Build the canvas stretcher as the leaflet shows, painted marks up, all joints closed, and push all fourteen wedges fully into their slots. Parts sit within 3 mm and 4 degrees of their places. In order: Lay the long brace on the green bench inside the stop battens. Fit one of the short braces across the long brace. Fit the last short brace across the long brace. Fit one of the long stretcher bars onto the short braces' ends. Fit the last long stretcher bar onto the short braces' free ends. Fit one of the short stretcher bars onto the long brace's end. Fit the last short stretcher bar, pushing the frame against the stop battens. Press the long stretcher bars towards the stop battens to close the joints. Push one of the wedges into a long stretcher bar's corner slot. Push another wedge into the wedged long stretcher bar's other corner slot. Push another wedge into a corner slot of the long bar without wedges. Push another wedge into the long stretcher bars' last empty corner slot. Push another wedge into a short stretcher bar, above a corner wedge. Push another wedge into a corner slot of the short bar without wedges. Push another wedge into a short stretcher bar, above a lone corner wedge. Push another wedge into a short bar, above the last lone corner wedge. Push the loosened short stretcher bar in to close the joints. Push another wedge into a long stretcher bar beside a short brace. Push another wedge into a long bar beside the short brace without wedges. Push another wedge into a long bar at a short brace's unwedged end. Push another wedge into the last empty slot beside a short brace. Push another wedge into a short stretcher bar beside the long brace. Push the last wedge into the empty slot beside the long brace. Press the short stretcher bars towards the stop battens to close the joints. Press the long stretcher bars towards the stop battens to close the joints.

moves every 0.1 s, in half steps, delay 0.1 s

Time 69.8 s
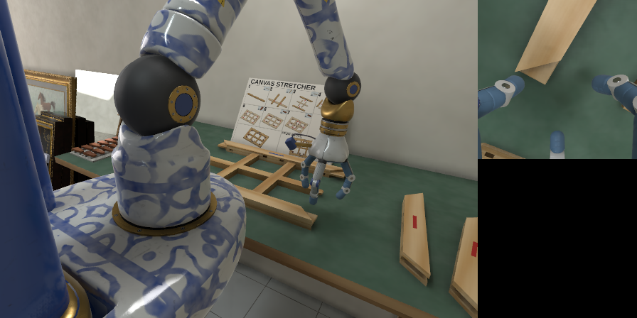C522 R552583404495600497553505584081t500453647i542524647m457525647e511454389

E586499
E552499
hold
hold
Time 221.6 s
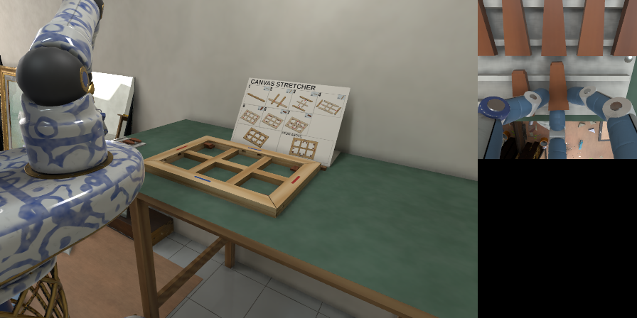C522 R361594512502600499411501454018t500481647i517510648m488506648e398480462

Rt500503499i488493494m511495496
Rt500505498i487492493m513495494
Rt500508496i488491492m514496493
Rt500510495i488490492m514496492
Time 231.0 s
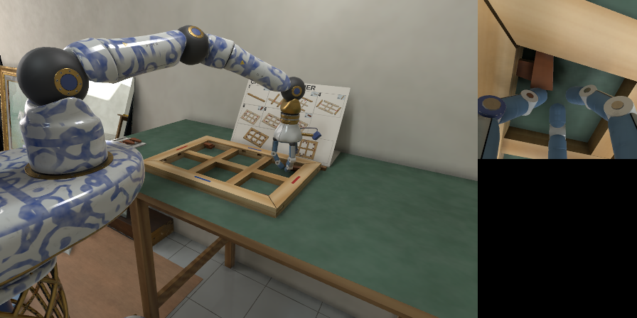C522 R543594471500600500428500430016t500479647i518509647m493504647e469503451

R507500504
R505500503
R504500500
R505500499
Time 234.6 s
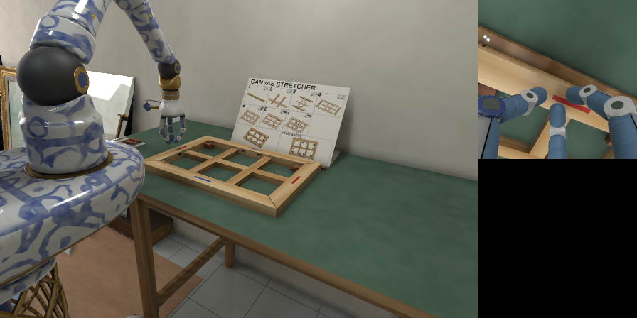C522 R440584500500600500553500585017t500479647i518509647m493504647e420461450

R397500532499402502500
R398500535499402502500
R396502534499402502500
R397504532499404502500
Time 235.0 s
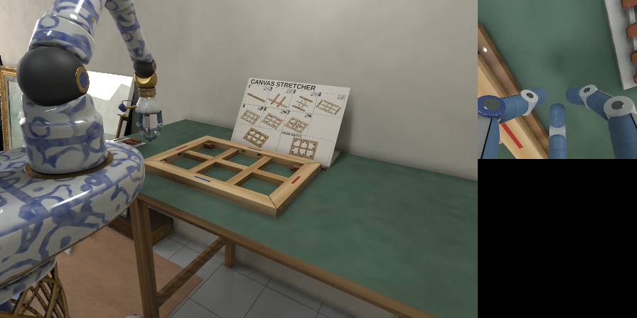C522 R414584508500600499473500596017t500479647i518509647m493504647e413463452

R397502532499402502500
R399502533499404502500e472522516
R401502534499406502500
R399502533499404502500
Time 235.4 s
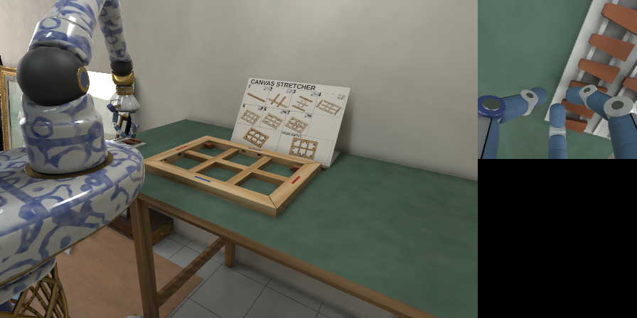C522 R395584513500600499421501561017t500479647i518509647m493504647e409466455

R400502532499406502500
R400502532499406502500
R407502531499412502500
R442502519500446500500
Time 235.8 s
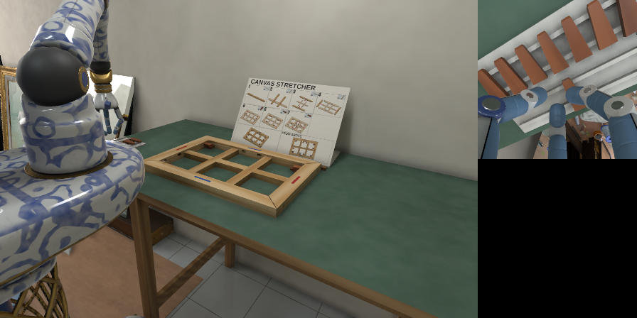C522 R371584520501600498401501486017t500479647i518509647m493504647e402477461

R479502508502482501500
hold
hold
R470508512500472500500
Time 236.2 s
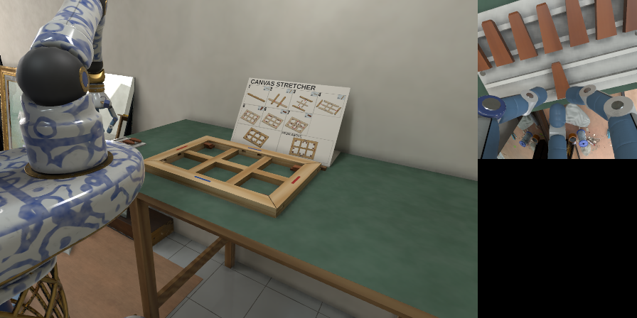C522 R368584521501600499402500478017t500479647i518509647m493504647e401478461

R445512519498446499500
R456512516497460501500
R484506507499486502500
R499502502502498501500
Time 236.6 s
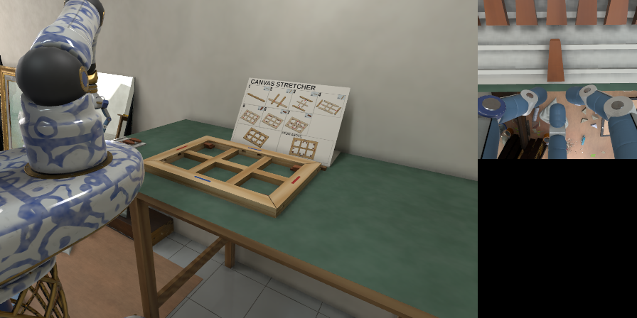C522 R360585523501600498411500454017t500479647i518509647m493504647e397484464

hold
hold
Ri508505499m493504500
hold
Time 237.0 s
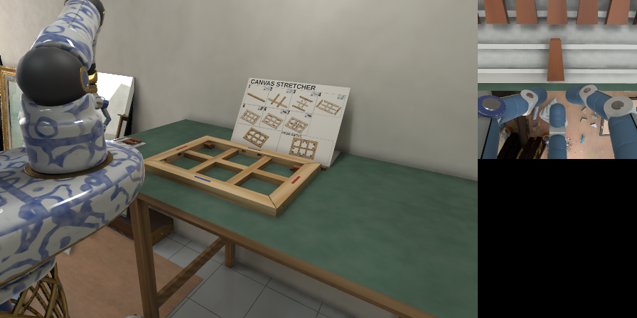C522 R360585523501600499411500454018t500479647i519510647m492505647e397484464

Ri509506500m493504500
Rm492504500
Rm491505500
Rm493504500
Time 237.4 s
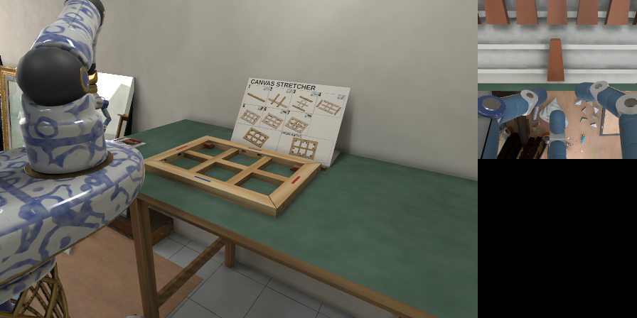C522 R360585523501600499411500454032t500479647i527515647m483510647e397484464

hold
hold
hold
R514510496
R526520487
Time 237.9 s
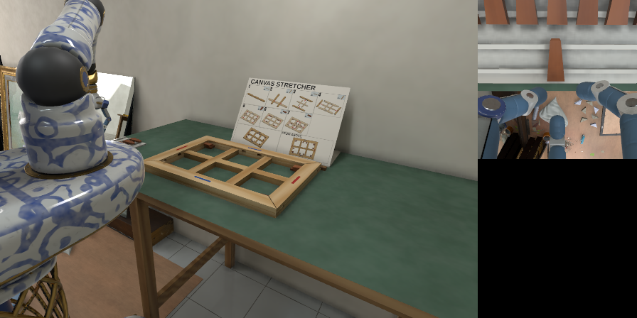C522 R361585523501600499411500454036t500479647i528515647m478512647e398483464

R529530487
R524532491
R512530495
R503522499
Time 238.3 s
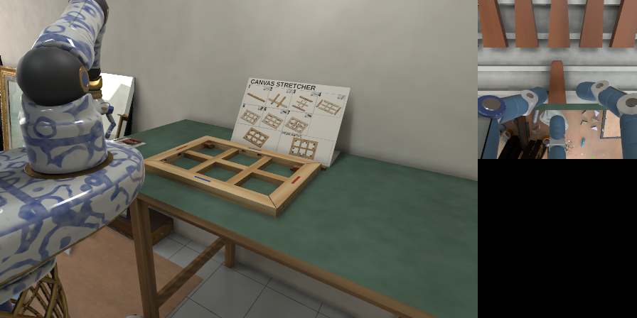C522 R366591520501600499411500454036t500479647i528515647m478512647e401483464

R498516503
R500510504
R501506503
hold
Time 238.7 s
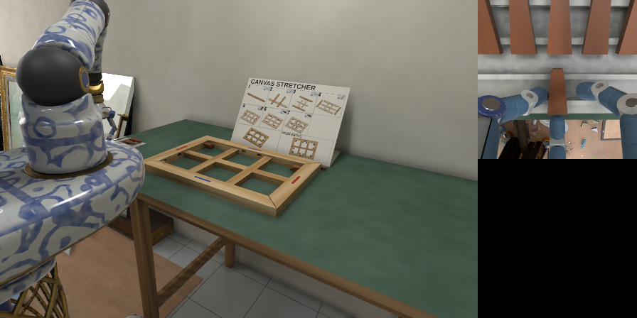C522 R366594520501600499411500454036t500479647i528515647m478512647e400485465

R499502502
hold
Rt500504500i491495500m508495500
Ri492496501m507496501
Ri491496501m507496501
Ri491495500m508495500
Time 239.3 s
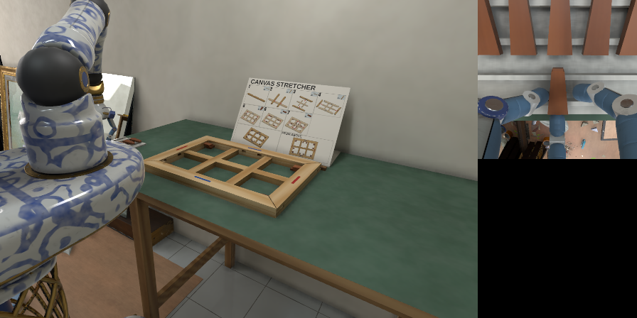C522 R366594520501600499411500454025t500482647i521512648m484509647e400485465

Ri493496499m507496499
Ri493496498m507496498
Rt500502499i491494496m510495496
Rt500503498i488493494m512494494
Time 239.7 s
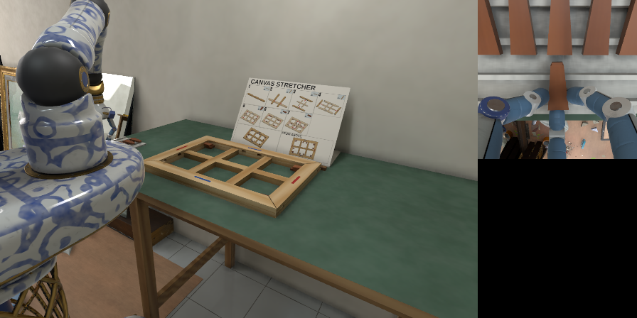C522 R366594520501600499411500454018t500481647i517510648m488506648e400485465

Rt500505498i487491493m512495494
Rt500508497i487490492m511496494
Rt500511496i486490492m510497495
hold
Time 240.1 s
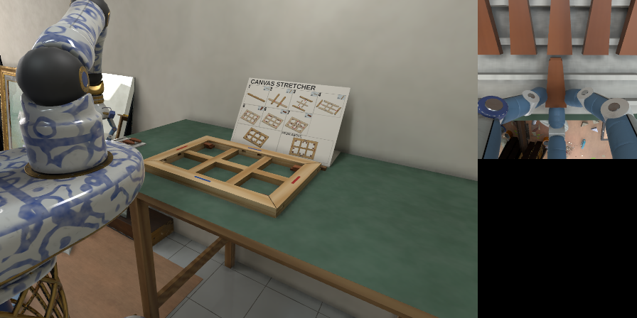C522 R366594520501600499411500454014t500480647i514509647m492504646e400485465

hold
R505470499501504498500t500501500i500499500m499502500
R516442493501514498500
R545448478500540500500m500502500
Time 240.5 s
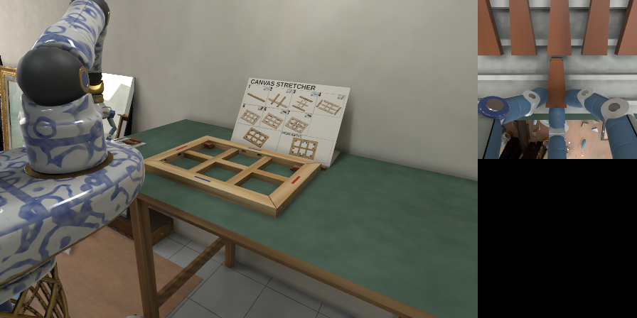C522 R367590519502600500410501456016t500480648i515510648m491505647e402479462

R574474465498568499500t500502499i498498499
R594490456498586499500m500501500
R602498449498592499500m500501500
R606500446498596499500
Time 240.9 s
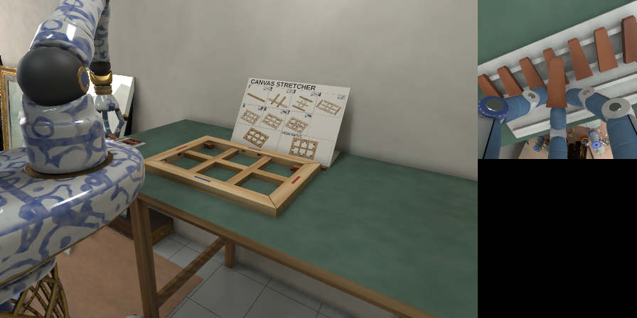C522 R384584511501600499400501506017t500480648i515510648m491506647e408467455

R607500449498596499500e522458467
R605502448498596499500e521464468
R603502447497596498500
R605502448497596498500
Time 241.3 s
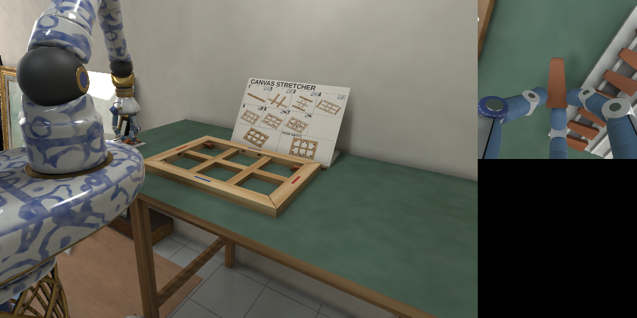C522 R407584499500600498429501571017t500480648i515510648m491507647e414459448

R604500450498594499500
R603500447498594499500
R603500447497594498500
R598502451497590498500
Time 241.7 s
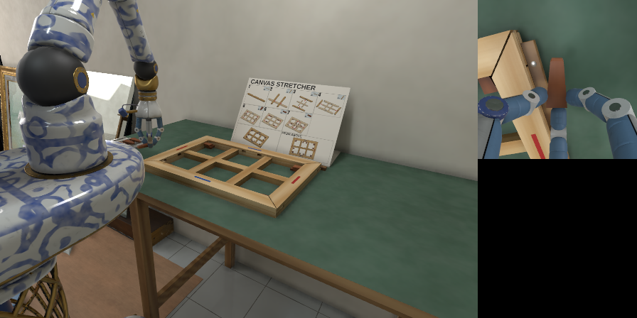C522 R430584488498600498493502600017t500480648i515510648m491507647e421455443

R595502454498586499500
R585504458498578499500
R572512464498566499500
R551532477498546499500
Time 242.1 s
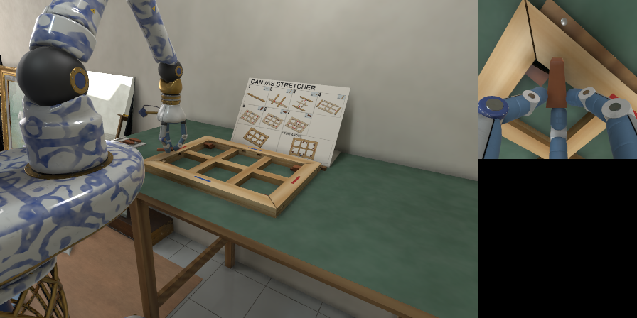C522 R450585477497600498553503585017t500480648i515510648m491507647e429454441

R528546489498524499500
R511534497498510499500
hold
R499502502
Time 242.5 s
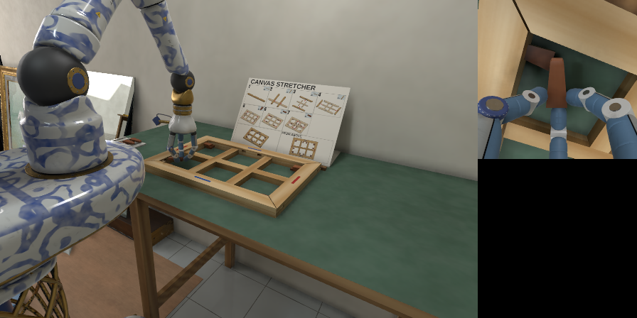C522 R455591475496600498567504574017t500480648i515510648m491507647e432458445

hold
R498502503
R490506501
R484512500501500503500
